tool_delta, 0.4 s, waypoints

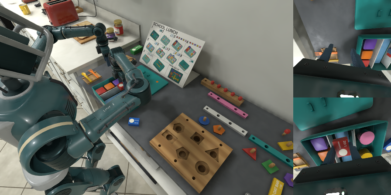R -161 641 686, -1 100 1, 63 1 -77, 41. L -275 604 868, -1 100 0, 43 0 -90, 56. Base. Camera 730, -3 74 67, 100 3 0

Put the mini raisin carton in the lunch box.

R501501503500500500495 L500500500 B500500500
